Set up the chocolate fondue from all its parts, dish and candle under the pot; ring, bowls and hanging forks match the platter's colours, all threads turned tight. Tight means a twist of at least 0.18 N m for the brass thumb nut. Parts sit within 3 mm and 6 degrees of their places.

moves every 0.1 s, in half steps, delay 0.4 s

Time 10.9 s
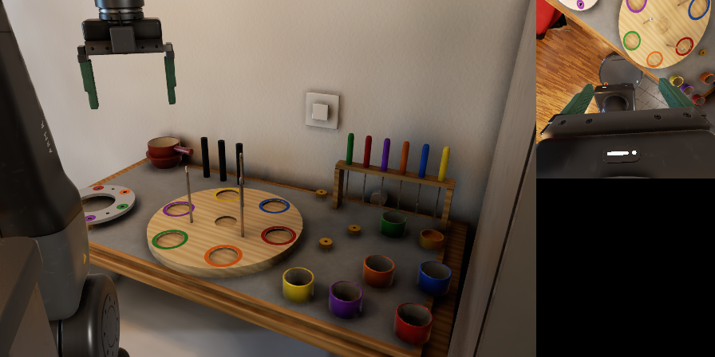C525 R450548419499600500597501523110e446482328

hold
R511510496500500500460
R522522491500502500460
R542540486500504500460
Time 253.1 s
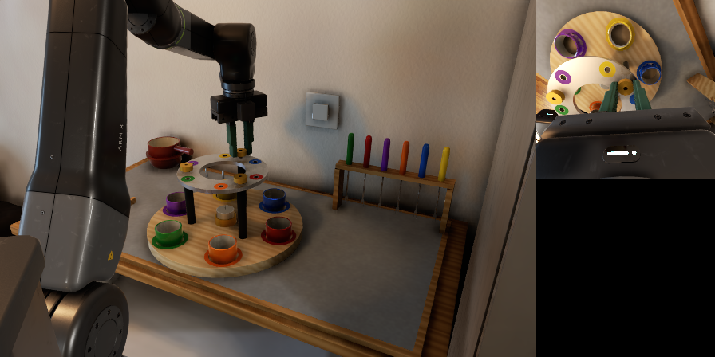C525 R489589467500600500597500526025e456494388

R498500501502612499500
R498500501502614499500
R500500500502614499500
R500500500502614499500
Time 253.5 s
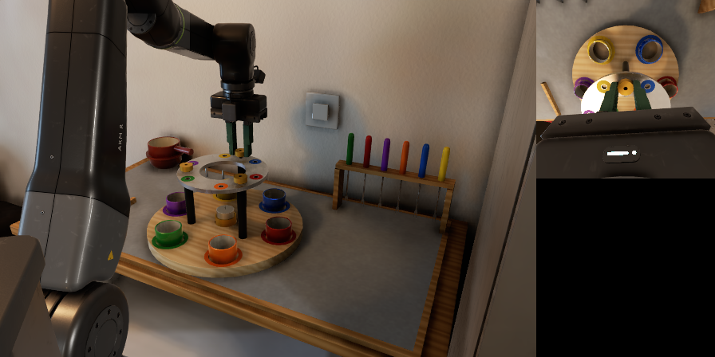C525 R489589467500600500582500443025e456494388

R500500500502614499500
R499500498502612499500
R499500498502612499500
R499500498502614499500
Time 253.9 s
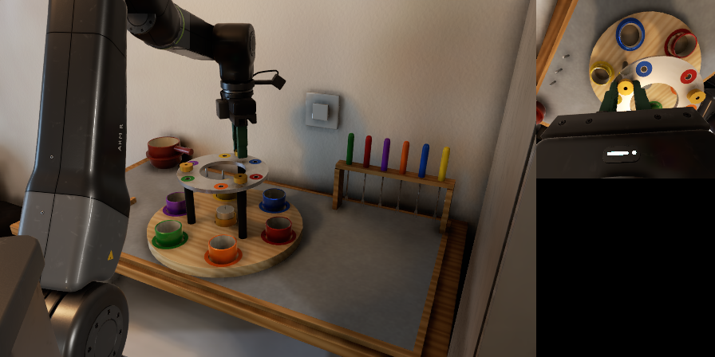C525 R488589467500600500509500400025e456494388

R499498498502614499500
R499498498502614499500
R499498498502606499500
R499498498502564499500
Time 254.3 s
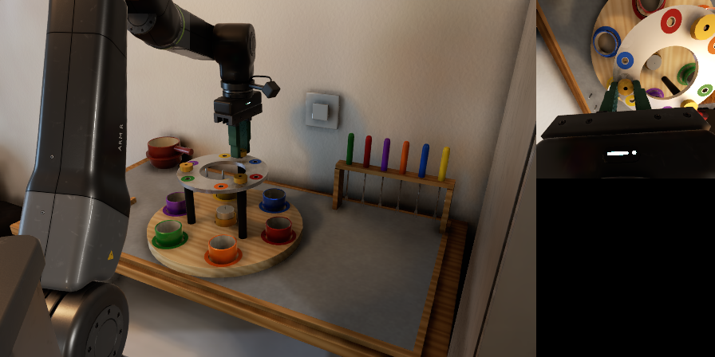C525 R489589467500600500430500429025e456494388

hold
R499498498500504500500
hold
hold
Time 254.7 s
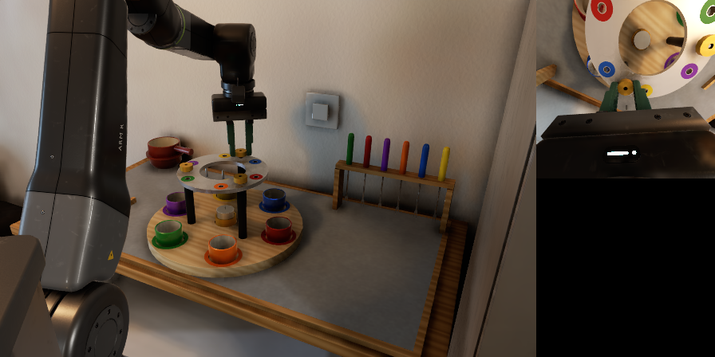C525 R489589467500600500400500492025e456494388

R499498498500500500510
R499498498500500500509
hold
hold
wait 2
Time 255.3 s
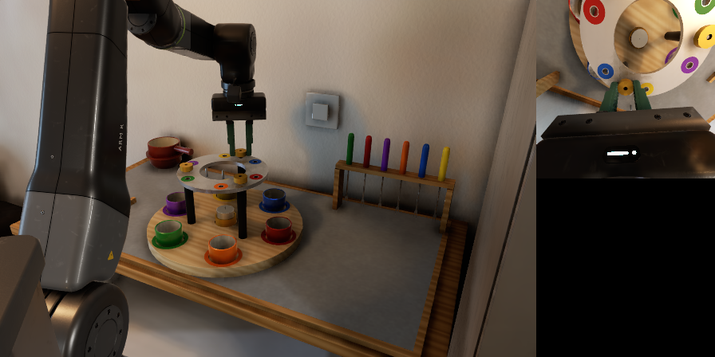C525 R489589467500600500400500494025e456494388

R499500496500492500500
R499500496500452500500
R497498497500410500500
R497498497500394500500
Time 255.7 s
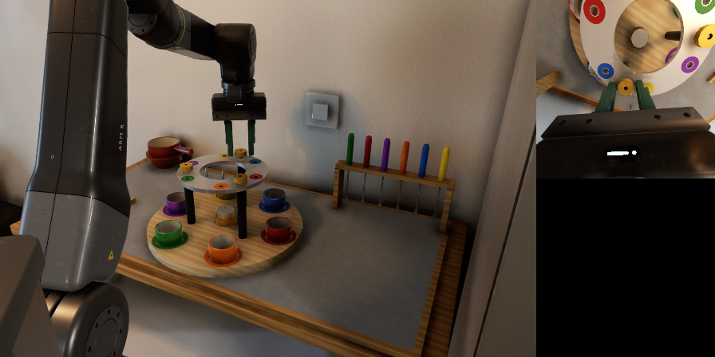C525 R489589467500600500400500494034e456494388

R499498496500392500500
R499498498500390500500
R499498498500390500500
R499498498500390500500
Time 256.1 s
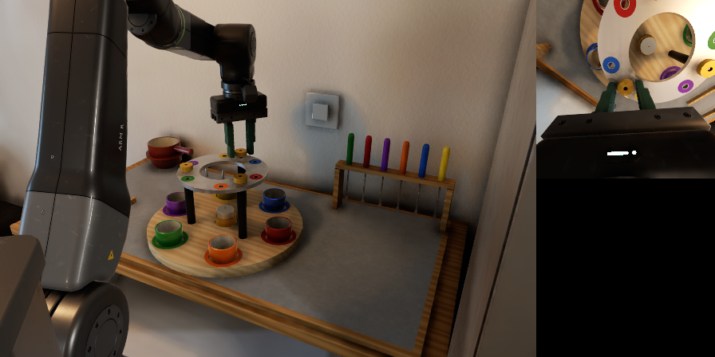C525 R488589467500600500419500441034e456494388

R499498496500390500500
R499498496500390500500
R499498498500390500500
R499498498500390500500
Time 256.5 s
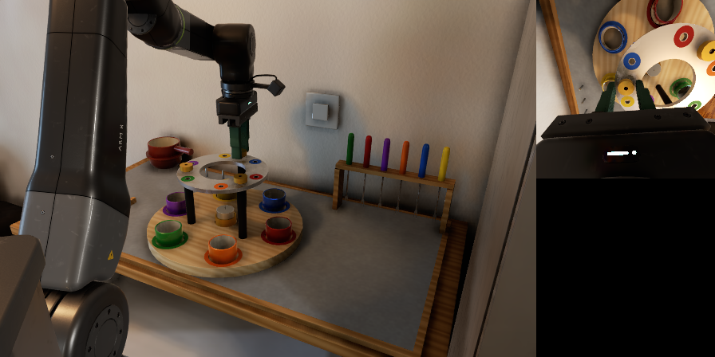C525 R488589467500600500480500402034e456494388

R499498498500392500500
R499498496500392500500
R499498496500390500500
R499498498500390500500
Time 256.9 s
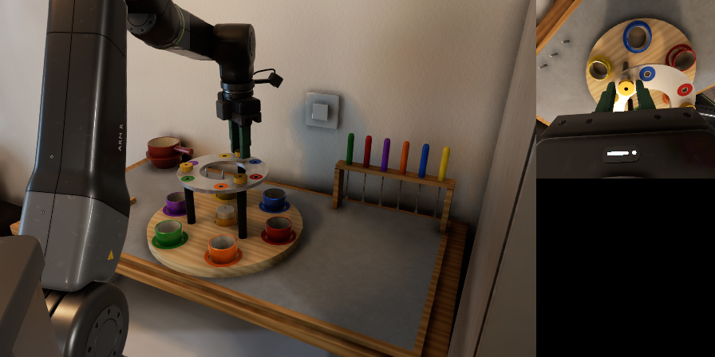C525 R489589467500600500560500420034e456494388

R499498498500390500500
R499498496500390500500
R499498496500390500500
R499498498500390500500
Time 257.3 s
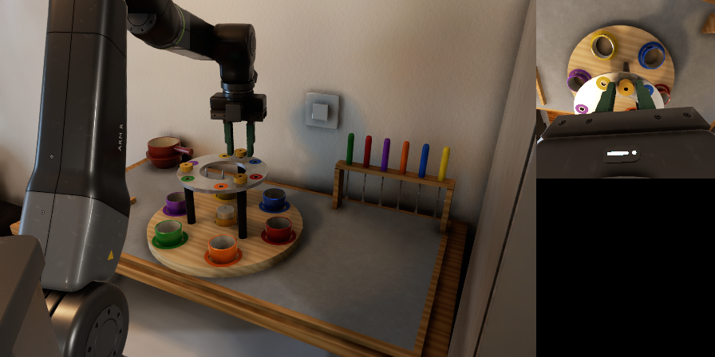C525 R489589467500600500600500502034e456494388

R499498498500390500500
R499498496500390500500
R499498496502390499500
R499498498502390499500
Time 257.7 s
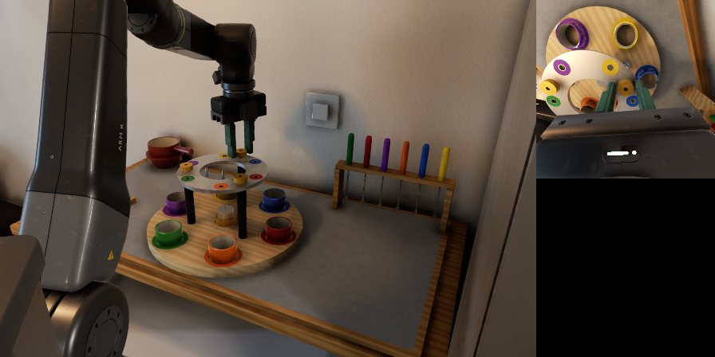C525 R489589467500600500564500576034e456494388

R499498498499392498500
R499500498499392498500
R497498497500398500500
R499498496500436500500
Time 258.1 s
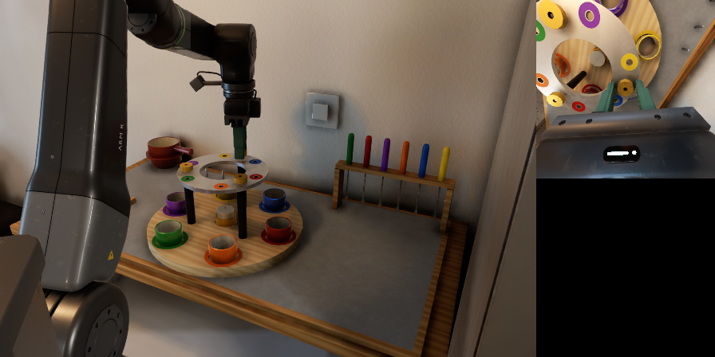C525 R489589467500600500485500599034e456494388

hold
hold
hold
hold
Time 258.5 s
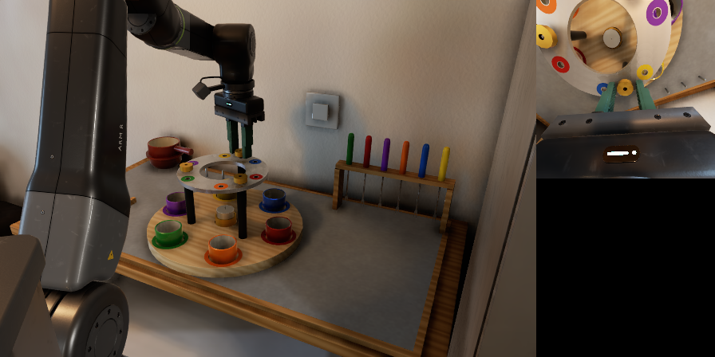C525 R488589467500600500428500569034e456494388

R499498498500500500482
hold
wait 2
R497498497500508500500
R497498497502546499500
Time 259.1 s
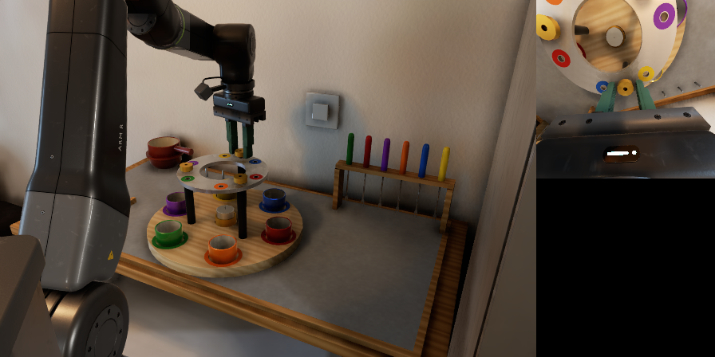C525 R489589467500600500425500566032e456494388

R497498497502588499500
R497498497501606502500
R497498499501610502500
R497498499502610499500
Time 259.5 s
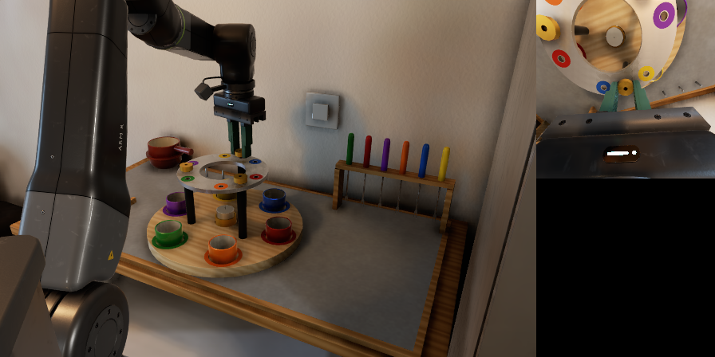C525 R489589467500600500430500572024e456494388

R497498499502610499500
R497498499502610499500
R497498499502610499500
R497498499502610499500
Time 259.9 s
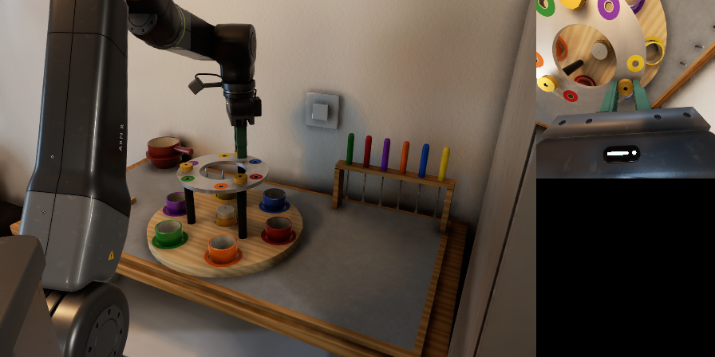C525 R489589467500600500493500600024e456494388

R497498499502610499500
R497498499502610499500
R498498501502610499500
R498498501502610499500
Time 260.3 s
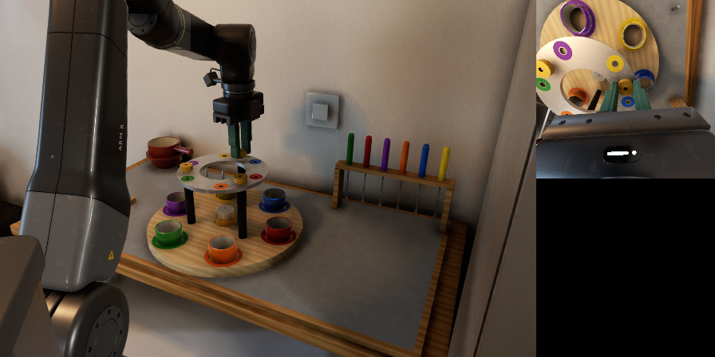C525 R489589467500600500577500564024e456494388

R498498501502610499500
R498498501502610499500
R498498501502610499500
R500498500502610499500
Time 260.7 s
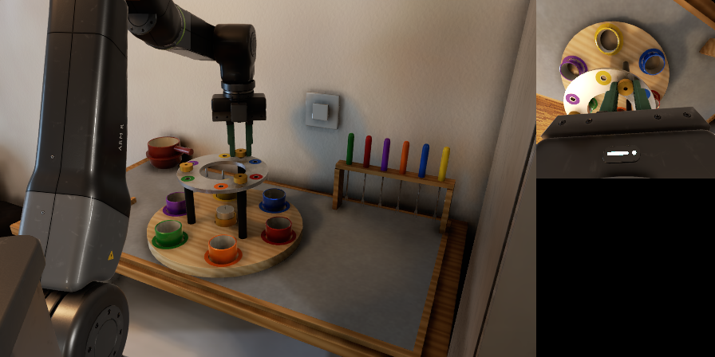C525 R489589467500600500600500495024e456494388

R500498500502610499500
R500498500499610498500
R499498498499610498500
R499498498502610499500
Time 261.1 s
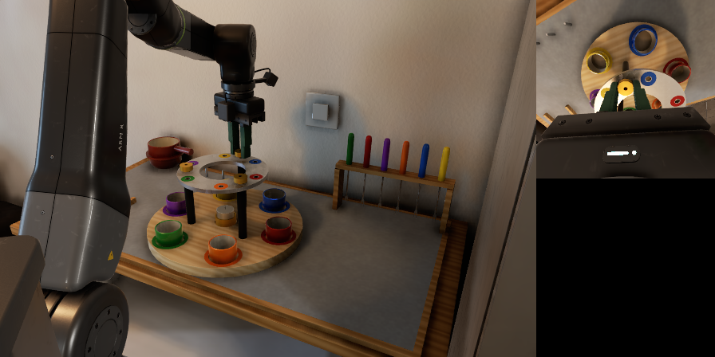C525 R488589467500600500554500416024e456494388

R499498498502610499500
R499498498500610500500
R499498498500610500500
R499498498501610497500
